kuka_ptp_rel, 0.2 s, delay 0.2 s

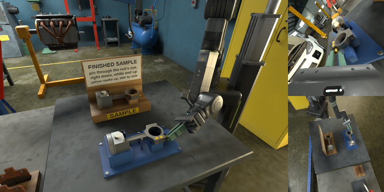R joints -71 56 101 -147 53 28, 311 597 54, 69 66 -29, 38 -68 -63, 13. Torso joints 418. Base. Camera 350 1003 465, 12 -85 -52, -99 -14 1

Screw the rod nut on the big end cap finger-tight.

PTP_REL {A1 -3.97, A2 0.09, A3 -2.34, A4 15.91, A5 -0.13, A6 -29.17}
GRIP(28.5)
